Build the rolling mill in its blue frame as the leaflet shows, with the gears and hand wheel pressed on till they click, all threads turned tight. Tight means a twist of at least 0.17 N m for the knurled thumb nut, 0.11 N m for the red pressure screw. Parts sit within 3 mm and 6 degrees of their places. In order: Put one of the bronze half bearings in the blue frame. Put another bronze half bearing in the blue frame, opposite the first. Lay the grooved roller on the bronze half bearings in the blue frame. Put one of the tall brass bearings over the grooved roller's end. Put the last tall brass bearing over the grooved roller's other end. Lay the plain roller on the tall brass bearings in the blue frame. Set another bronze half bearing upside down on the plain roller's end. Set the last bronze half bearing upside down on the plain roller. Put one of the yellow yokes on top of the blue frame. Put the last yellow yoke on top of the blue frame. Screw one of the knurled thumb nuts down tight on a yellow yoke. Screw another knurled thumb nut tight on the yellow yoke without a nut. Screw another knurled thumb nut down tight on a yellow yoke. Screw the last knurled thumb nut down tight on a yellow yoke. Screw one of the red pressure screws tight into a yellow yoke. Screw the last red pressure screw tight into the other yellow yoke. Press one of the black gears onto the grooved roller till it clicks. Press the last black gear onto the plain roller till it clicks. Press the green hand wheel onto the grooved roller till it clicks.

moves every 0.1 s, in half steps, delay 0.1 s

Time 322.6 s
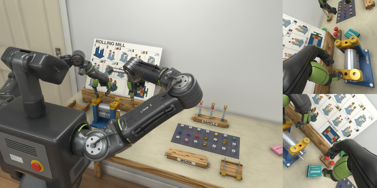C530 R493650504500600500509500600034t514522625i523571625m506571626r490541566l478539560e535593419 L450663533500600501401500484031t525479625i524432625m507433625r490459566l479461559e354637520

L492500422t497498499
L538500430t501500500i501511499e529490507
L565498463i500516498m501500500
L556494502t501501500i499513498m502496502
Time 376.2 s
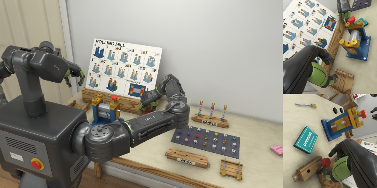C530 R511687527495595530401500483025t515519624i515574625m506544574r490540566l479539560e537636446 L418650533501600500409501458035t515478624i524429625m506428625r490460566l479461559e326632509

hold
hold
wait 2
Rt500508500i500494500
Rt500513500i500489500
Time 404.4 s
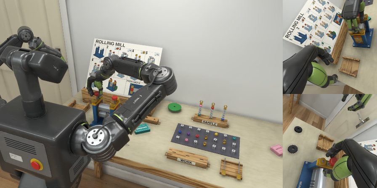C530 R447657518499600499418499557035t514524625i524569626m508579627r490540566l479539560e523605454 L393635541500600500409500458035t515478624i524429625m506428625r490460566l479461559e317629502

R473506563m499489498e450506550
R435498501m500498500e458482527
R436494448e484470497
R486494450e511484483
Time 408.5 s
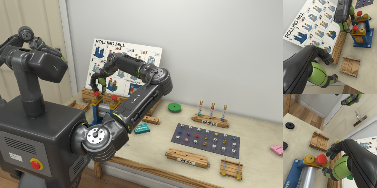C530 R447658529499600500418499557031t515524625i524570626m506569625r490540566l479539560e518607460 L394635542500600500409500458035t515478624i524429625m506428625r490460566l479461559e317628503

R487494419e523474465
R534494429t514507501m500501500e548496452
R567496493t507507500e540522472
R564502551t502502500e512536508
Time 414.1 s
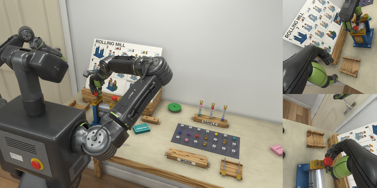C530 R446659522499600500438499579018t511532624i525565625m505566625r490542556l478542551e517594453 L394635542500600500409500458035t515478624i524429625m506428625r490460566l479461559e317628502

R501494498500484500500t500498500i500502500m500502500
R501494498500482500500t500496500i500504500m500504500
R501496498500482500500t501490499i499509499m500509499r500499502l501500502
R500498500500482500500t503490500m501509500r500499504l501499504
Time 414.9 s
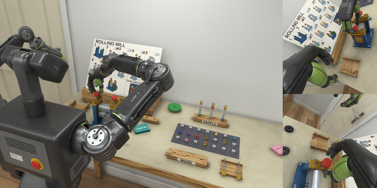C530 R446656523499600500424500565039t514520624i524574625m506574625r490540561l478540556e519601456 L394635542500600500409500458035t515478624i524429625m506428625r490460566l479461559e317629502

R501460498r500500502
R501458498t501500500r500500502l500500501
R501468498r500500502
R501484496r500500502
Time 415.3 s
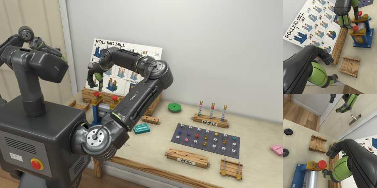C530 R446648523500600500424500565038t514520624i524574625m506574625r490540564l478540558e518598454 L394635542500600500409500458035t515478624i524429625m506428625r490460566l479461559e317628502

R501496496l501499501
Rr500500501
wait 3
R500500500
hold
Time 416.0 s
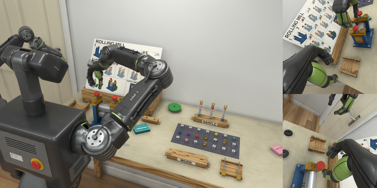C530 R446647523500600500424500565038t515520624i524574625m506573625r490540566l479539560e518597454 L394635542500600500409500458035t515478624i524429625m506428625r490460566l479461559e317629502

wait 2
Rt500499501i500501501m500499500
Rt500492502i499509502m499490495
Rt500481502i496521502m499478479
Rt500474499i493527498m500473461
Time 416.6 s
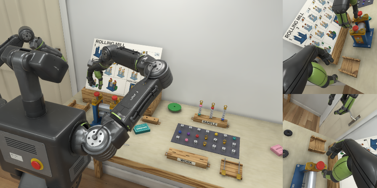C530 R446647523500600500424500565041t515518625i524577626m506570624r490540566l479539560e518598454 L394635542500600500409500458035t515478624i524429625m506428625r490460566l479461559e317629502

Rt501476497i494521496m501482457
Ri495510497m501493473
hold
Rt500498499i499502499m500500497
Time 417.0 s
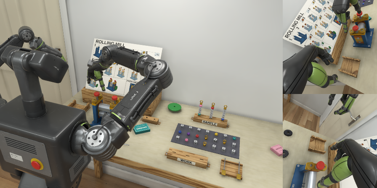C530 R446647523500600500424500565069t515489624i516604625m506543577r490540566l479539560e518598454 L394635542500600500409500458035t515478624i524429625m506428625r490460566l479461559e317629502

hold
R495506490502498499500t499511501i500484501
R482522478506496495500t500517502i500482502
R466536467511494493500t500516501i500485501
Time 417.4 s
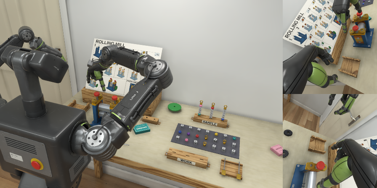C530 R445647523500600501424500565067t515490623i515601625m506543575r490540566l479539560e518598454 L394635542500600500409500458035t515478624i524429625m506428625r490460566l479461559e317629502

R454548459514492489500t500513500e477472499
R447554453516490488500t500505500i500496500e464462502
R443560447518490489500t500506500i500496500e451456504
R441566445518490489500i500496500
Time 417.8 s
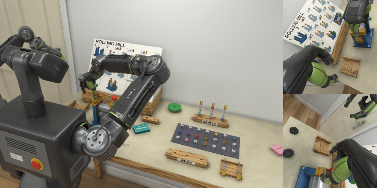C530 R437658515507599510420500560041t515508624i515586626m506543575r490540566l479539560e514592454 L394635542500600500409500458035t515478624i524429625m506428625r490460566l479461559e317628502

R442568443516490488500i500497500e436476525
R445566446516490488500t501513499i501487499m500500497r500501498l500500498e452512542
R450560452516490490500t500504500i500495500m500500499r500501500l500500499
R461554463512492493500t499498500i499502500m500500501r500500501l500500501
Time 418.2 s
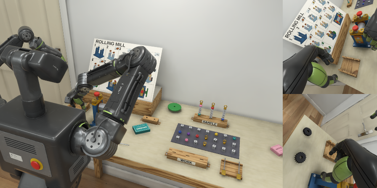C530 R425672504515596523416500554032t516514624i515579625m506543574r490540565l479539559e501588459 L394635542500600500409500458035t515478624i524429625m506428625r490460566l479461559e317628502

R475548478507496496500t499494500i499507500l500500501
R487546488505498497500m500500501
R496542493
R501532496
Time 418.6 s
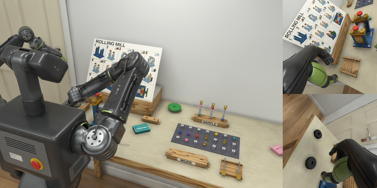C530 R419683499518594529414500550034t515513624i515581625m506543575r490540566l479539560e496597468 L394635542500600500409500458035t515478624i524429625m506428625r490460566l479461559e317628503

R502514499
hold
hold
R501518496e495514509
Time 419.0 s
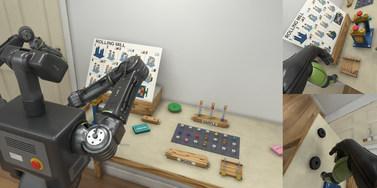C530 R419688499518594530414500550035t515513624i515581625m506543575r490540566l479539559e496601470 L394635542500600500409500458035t515478624i524429625m506428625r490460566l479461559e317628502

R501538496499502502500e497534518
R501546498
R502542499e505554518
R503532497e511554514
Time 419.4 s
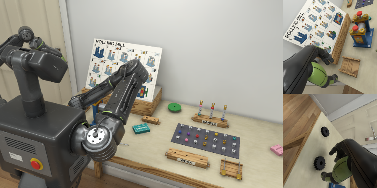C530 R419694499517594529414500551035t515513624i515581625m506543575r490540566l479539559e496607473 L394635542500600500409500458035t515478624i524429625m506428625r490460566l479461559e317628502

R503522497e510544509
R501514498e507532506
R501512498e503530505
R501506498e503520503
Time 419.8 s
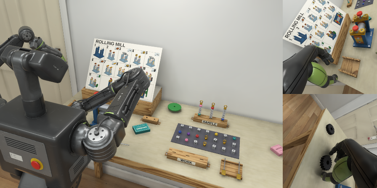C530 R419700499517594529414500551035t515513624i515581625m506543575r490540566l479539559e498616475 L394635542500600500409500458035t515478624i524429625m506428625r490460566l479461559e317628502

hold
hold
Rt502501501
Rt502508500i501494500
Rt502513500i501488500
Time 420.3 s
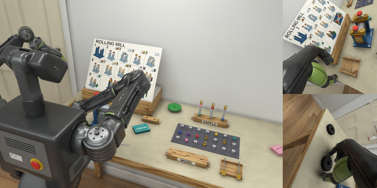C530 R418700499517594529414500551036t514512624i514581625m506543575r490540566l479539559e499618475 L394635542500600500409500458035t515478624i524429625m506428625r490460566l479461559e317628502

Rt501512500i500488500
Rt501504500i500496500
Rt502506499i501494499m500500499r500500499l500500499
Rt503514497i502487497m500500497r500500497l501500497
Rt503518496i503482496
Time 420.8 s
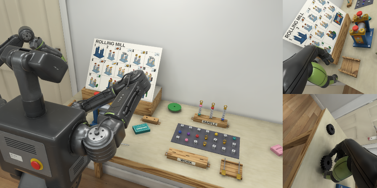C530 R418700499517594530414500551024t513519624i514573625m506543574r490540566l479539559e499618475 L394635542500600500409500458035t515478624i524429625m506428625r490460566l479461559e317628502

Rm500500497r500500497l501501497
Rm500500497r500500497l501500497
Rt502516497m500500497r500500497l500500498
Rm500500497r500500497l500500498
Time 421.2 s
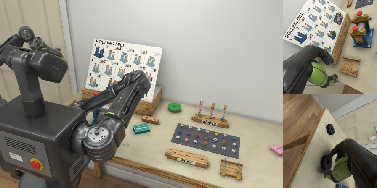C530 R418700499517594530414499551020t514522624i515571625m506543570r490540562l479540555e499618475 L394635542500600500409500458035t515478624i524429625m506428625r490460566l479461559e317628502

R503502497
R503490497m500500497r500501497l500501498
R503470497
R505444497499502502500t501513498i501486497m500500497l500501498
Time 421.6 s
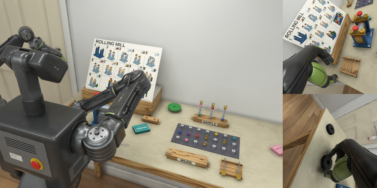C530 R419700499517594529414500551020t514522624i516571625m506543567r491540559l479540553e499617475 L394635542500600500409500458035t515478624i524429625m506428625r490460566l479461559e317628502

R509428498499504504500t501507499i500492499r499501498
R519412499497506510500t501509498i501490498m500501498l500501499e531436459
R529402500495510515500t501512498i501488498r499501499e548436445
R535396500494514519500t501514497i502486497m500501499r500502499e555440435
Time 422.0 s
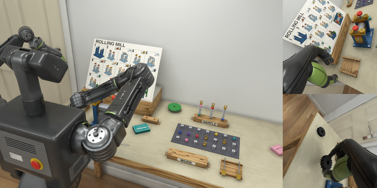C530 R421686499515595528416498553021t515522624i515571625m506544564r490541556l478541551e503607470 L394635542500600500409500458035t515478624i524429625m506428625r490460566l479461559e317628502

R537396501494514521500t501515497i502485496e554446431
R537394503494514521500t501516497i502484496e551452428
R537394501494514521500e547462428
R541396502491516522500t501516496e548478429
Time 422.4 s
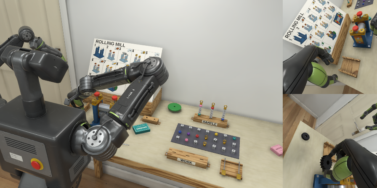C530 R428664500503597522422488562021t515522624i515571625m506545563r490543556l478541551e515595455 L394635542500600500409500458035t515478624i524429625m506428625r490460566l479461559e317628502

R549400502490518526500e554496431
R564414502488522534500e565522430
R580430503485528543500e572542426
R589456504483532549500
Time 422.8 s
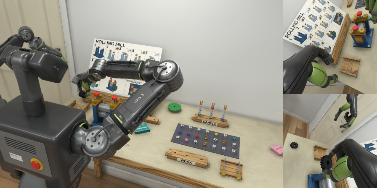C530 R437644501486598516435478573021t515522624i515571625m506545563r490543556l478541551e528594439 L394635542500600500409500458035t515478624i524429625m506428625r490460566l479461559e317628502

R593474505483534551500
R591492502483534549500
R591502502483534549500
R589512502483534551500
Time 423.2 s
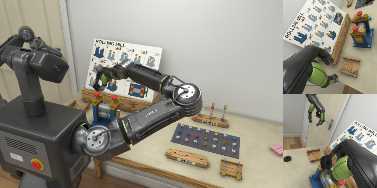C530 R455637502454588512465470589021t514522624i515571625m506545563r490543556l478541551e542608423 L394635542500600500409500458035t515478624i524429625m506428625r490460566l479461559e317629502

R589522502483536551500e527562425
R585542501484534547500e516554432
R579562501485530543500
R567582499487526538500
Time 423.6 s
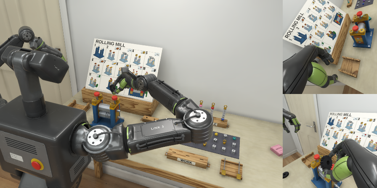C530 R473641503428568516500476597021t514522624i515571625m506545563r490543556l478541551e548622407 L394635542500600500409500458035t515478624i524429625m506428625r490460566l479461559e317629502

R552594499489522530500
R542600498493518525500
R536600498494514521500
R532590499495512517500
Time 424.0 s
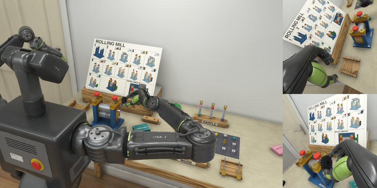C530 R485660504417550524521487597021t514522624i515571625m506545563r490543556l478541551e550633399 L394635542500600500409500458035t515478624i524429625m506428625r490460566l479461559e317629502

R528578498493512515500
R524574497494510513500
R521572498496510513500
R515570498496510513500
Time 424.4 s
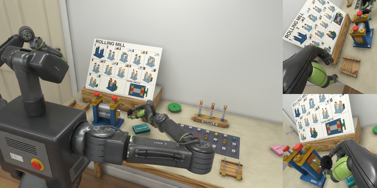C530 R491677505414541530530494595021t514522624i515571625m506545563r490543556l478541551e549644397 L394635542500600500409500458035t515478624i524429625m506428625r490460566l479461559e317629502

R494548505497506511500
R476524510498504506500
R467508511
R472500508
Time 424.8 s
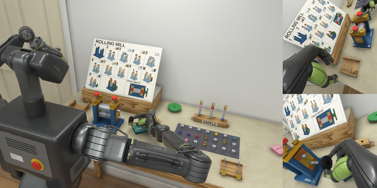C530 R491688507412535533535499594021t514522624i515571625m506545563r490543556l478541551e547653398 L394635542500600500409500458035t515478624i524429625m506428625r490460566l479461559e317629502

R482496503
hold
hold
Rt500516497
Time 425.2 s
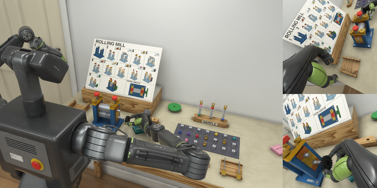C530 R487688508413535534536499593021t514522624i515571625m506545563r490543556l478541551e548653401 L394635542500600500409500458035t515478624i524429625m506428625r490460566l479461559e317629502

R501498498499500502500
R496498501502500507500
R493496502503500509500
R496498501503502509500
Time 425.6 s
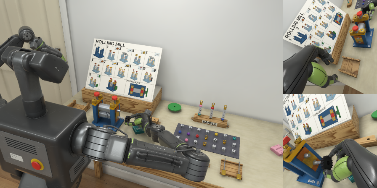C530 R487688508411532534536500593021t512522624i515571625m506545563r490543556l478541551e547655401 L394635542500600500409500458035t515478624i524429625m506428625r490460566l479461559e317629502

R498496501503502509500t503516496
R496498499504502507500
R496496499503502505500
hold
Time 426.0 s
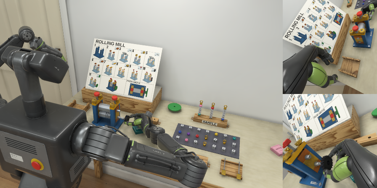C530 R486688509410526536537500593021t512522624i515571625m506545563r490543556l478541551e545660399 L394635542500600500409500458035t515478624i524429625m506428625r490460566l479461559e317629502

hold
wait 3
R498498499
hold
hold
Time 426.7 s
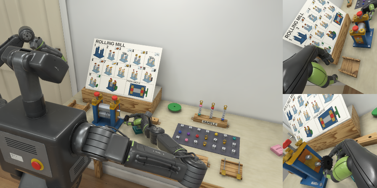C530 R486687509410525536537500593021t513522624i515571625m506545563r490543556l478541551e545661399 L394635542500600500409500458035t515478624i524429625m506428625r490460566l479461559e317629502

Rt503516497
R496498499502500501500e495512496
R494498498501500502500e493518496
R492500500
R491498502
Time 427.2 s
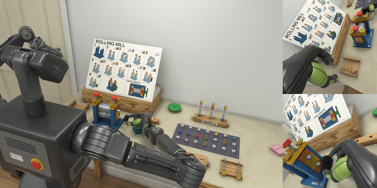C530 R485687509410524536537500593021t513522624i515571625m506545563r490543556l478541551e544663399 L394635542500600500409500458035t515478624i524429625m506428625r490460566l479461559e317628502

R491496503
R489498501
R489498501
R489498501
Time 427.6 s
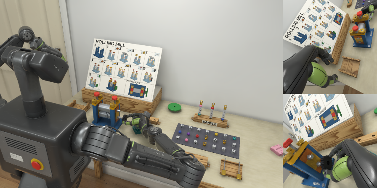C530 R483688510410524536537500593021t513522624i515571625m506545563r490543556l478541551e544663400 L394635542500600500409500458035t515478624i524429625m506428625r490460566l479461559e317629502

R491496503
R491498503
R491498502
R491498502
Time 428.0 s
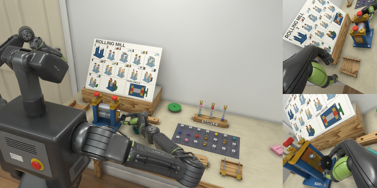C530 R481688511410524536537500593021t513522624i515571625m506545563r490543556l478541551e544663402 L394635542500600500409500458035t515478624i524429625m506428625r490460566l479461559e317629502

R489498501
R489496503
R489496503
R491498502
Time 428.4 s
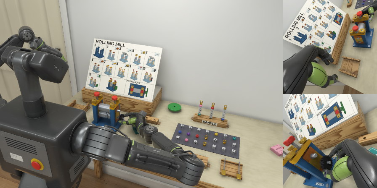C530 R479688511410524536537500593021t513522624i515571625m506545563r490543556l478541551e545663404 L394635542500600500409500458035t515478624i524429625m506428625r490460566l479461559e317629502

R491498502
R491498502
R489496501
R489496501
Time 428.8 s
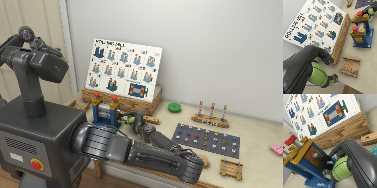C530 R477688512410524536537500593021t513522624i515571625m506545563r490543556l478541551e545663406 L394635542500600500409500458035t515478624i524429625m506428625r490460566l479461559e317629502

R493498502
R496498501
hold
hold
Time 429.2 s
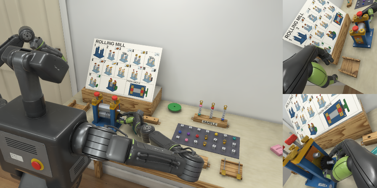C530 R476688512410524536537500593021t513522624i515571625m506545563r490543556l478541551e545662407 L394635541500600500409500458035t515478624i524429625m506428625r490460566l479461559e317629502

R496498499t502511498i501489498
R499498498t501503500i501497500
Rt500499500i500501500
Rt500497500i500503500
Rt500495500i500505500m500500501
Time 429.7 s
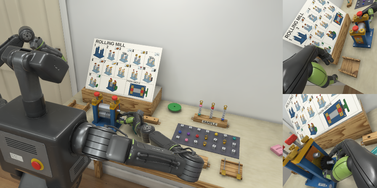C530 R476688512410524536537500593023t513520624i515572625m506545563r490543556l478541551e545663407 L394635542500600500409500458035t515478624i524429625m506428625r490460566l479461559e317629502

Rt501494500i500507500m500499505r500499502l501498503
Ri500505500m500500506r500498506l500498505
Rt501498500i500502500m500500506r500499504l500499504
R510498495t501500500m500500506r500497504l500500502
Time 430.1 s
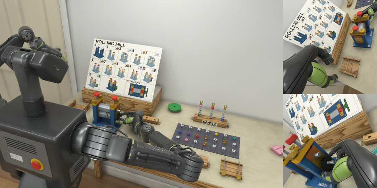C530 R476688512410524536537500593032t514515624i515579625m506544568r490541560l478540555e545663407 L394635542500600500409500458035t515478624i524429625m506428625r490460566l479461559e317629502

R517498491m500499505r500498504l500500502
R520498487
R520498489
R512498493r500500502l501500502
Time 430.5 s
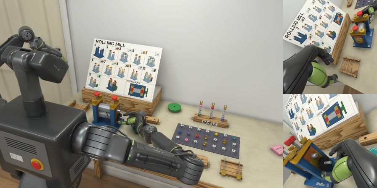C530 R480687511410524536537500593031t514515624i515579625m506543574r490539564l478540557e545663404 L394635542500600500409500458035t515478624i524429625m506428625r490460566l479461559e317629502

Rr500501501
Rr500501501
Rr500501501l500500501
Rt500506500i500494500
Rt500512500i500488500
